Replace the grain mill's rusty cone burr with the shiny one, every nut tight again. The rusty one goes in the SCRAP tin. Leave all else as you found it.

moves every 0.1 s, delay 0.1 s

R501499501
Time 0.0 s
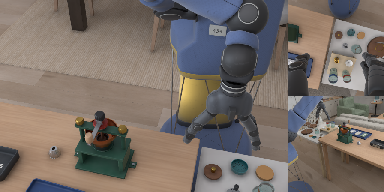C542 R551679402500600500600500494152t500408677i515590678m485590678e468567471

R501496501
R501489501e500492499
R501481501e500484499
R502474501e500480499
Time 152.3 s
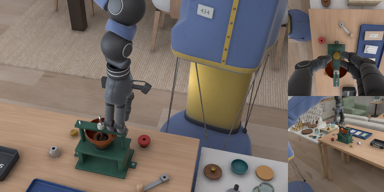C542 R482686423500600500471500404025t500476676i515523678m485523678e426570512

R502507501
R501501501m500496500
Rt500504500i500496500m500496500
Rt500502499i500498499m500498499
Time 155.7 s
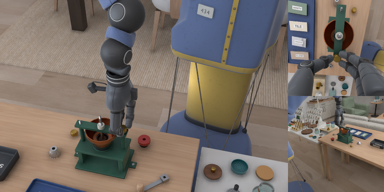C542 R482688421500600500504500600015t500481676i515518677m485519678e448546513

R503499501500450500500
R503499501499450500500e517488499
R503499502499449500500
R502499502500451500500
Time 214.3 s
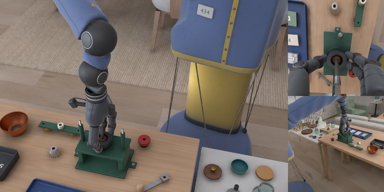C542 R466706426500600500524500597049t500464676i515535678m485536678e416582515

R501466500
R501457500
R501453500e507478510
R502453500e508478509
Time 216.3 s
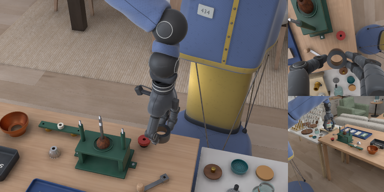C542 R513706429500600500552500585049t500464676i515535678m485536678e436579493

R511543501e501530481
R505535501500502500500e499525486
R502524501e498519491
R502515501e498513495
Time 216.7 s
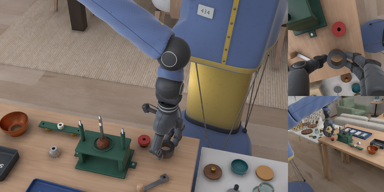C542 R516723429500600501556500583049t500464676i515535678m485536678e437590486

R501509501e497508498
R501507501e498507498
R501503500e498505499
R501500500e498503500
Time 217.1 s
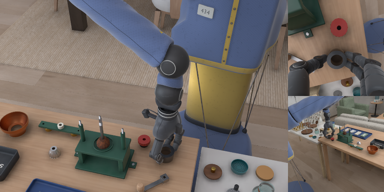C542 R516727429500600500556500583048t500464676i515535678m485536678e437592485

Re498503500
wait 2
R501499500t500513497i500490499m500489498
Rt500502500i500498500m500498500
Rt500499500i500501500m500501500
Rt500498500i500502500m500502500
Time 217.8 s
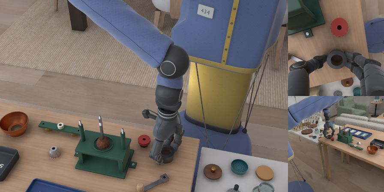C542 R516726429500600500556500583052t500463677i515537678m485537678e437592485

Rt500497500i500503500m500503500
Rt500494500i500506500m500506500
Rt500492500i500508500m500507500
Rt500494500i500505500m500505500
hold
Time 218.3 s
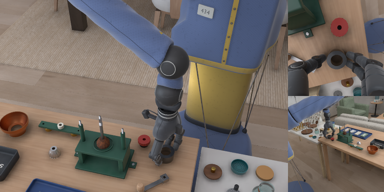C542 R516727429500600500556500583065t500456676i515543678m485543678e437592485

R501495501
R501489501
R501485500
R501485500e499491505
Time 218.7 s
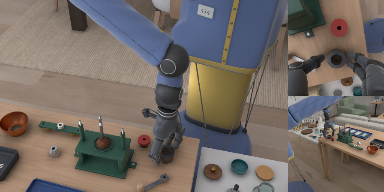C542 R516724429500600500556500583067t500454676i515544678m485544678e437590486

R501489501e500493504
R501494501
hold
hold
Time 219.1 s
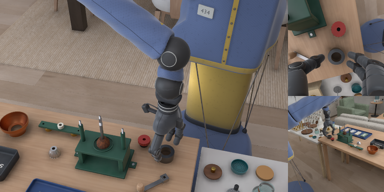C542 R516720429500600500556500583067t500454676i515544678m485544678e437588487

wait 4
R501500500
hold
hold
hold
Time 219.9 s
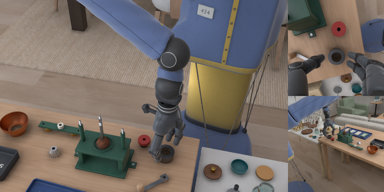C542 R516721429500600500556500583067t500454676i515544678m485544678e437588487

Rt500497501i500503501m500503501
Rt500486504i500514503m500514503
Rt500473504i500525503m500530503
Rt500462500i500538500m500534500
Rt500468497i500534497m500532497
Rm500520496
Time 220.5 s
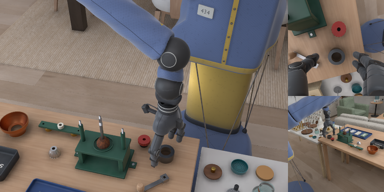C542 R516721429500600500556500583130t500422680i515575681m485575681e437588487

Rt500490497
Rm500504499
hold
R502493501t500508500i500492500m500492500
